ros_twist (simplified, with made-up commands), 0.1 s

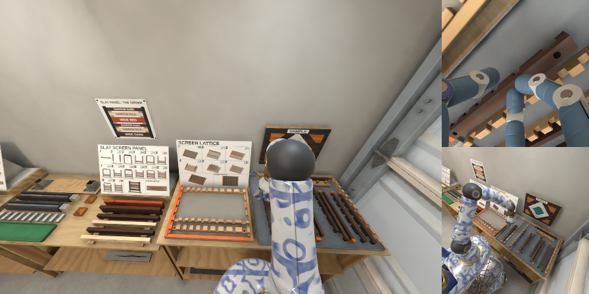R 497 -56 75, 0 0 -100, 29 -96 0, 13, tips 0 -26 147, 8 4 147, -7 4 147. Base. Camera 27 154 748, 80 3 -60, 4 -100 0

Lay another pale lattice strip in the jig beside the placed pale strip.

twist: {linear: {x: 0.062, y: -0.206, z: -0.074}, angular: {x: 0.06, y: -0.03, z: -0.89}}
gripper: {position: 0.012}
thumb: {thumb_x: 0.000, thumb_y: 0.000, thumb_z: 0.000}
index: {index_x: 0.000, index_y: 0.000, index_z: 0.000}
middle: {middle_x: 0.000, middle_y: 0.000, middle_z: 0.000}
cmd_vel: {linear: {x: 0.000, y: 0.000}, angular: {z: 0.00}}
